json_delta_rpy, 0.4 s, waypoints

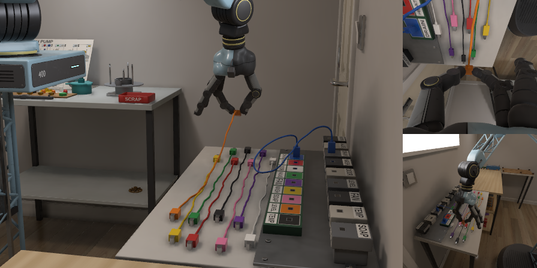R 647 150 146, 2 26 -97, -100 4 -1, 13, tips 0 -21 176, 30 104 173, 0 14 178, -30 98 175. Base. Camera 799 -1277 394, -17 96 -22, 98 17 0

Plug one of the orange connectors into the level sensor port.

{"arm": {"position": {"x": 72.1, "y": -53.6, "z": 39.0}, "rotation": {"roll": -15.7, "pitch": 0.0, "yaw": -0.3}, "grip": 0.00, "thumb": {"thumb_x": 0.0, "thumb_y": 12.5, "thumb_z": -4.5}, "index": {"index_x": 0.0, "index_y": -5.5, "index_z": 2.5}, "middle": {"middle_x": 0.0, "middle_y": -19.0, "middle_z": -8.0}, "ring": {"ring_x": 0.0, "ring_y": -2.4, "ring_z": 1.0}}}
